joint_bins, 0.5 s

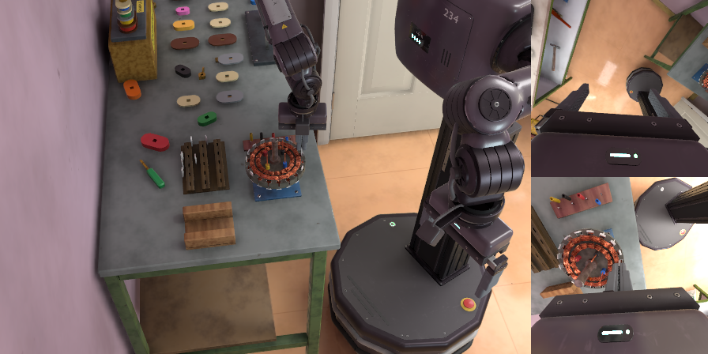R joints 86 47 -109 124 -73 -15 110, 337 -161 136, 0 0 -100, -82 57 0, 1. L joints -17 140 18 91 -81 47 111, 460 408 467, 0 0 -100, 0 -100 0, 110. Torso joints 828. Base. Camera 952 705 1269, -33 -56 -76, -85 53 -3

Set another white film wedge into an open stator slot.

120 121 127 122 131 121 130 1 128 127 128 129 129 127 129 255 129 128 128 128
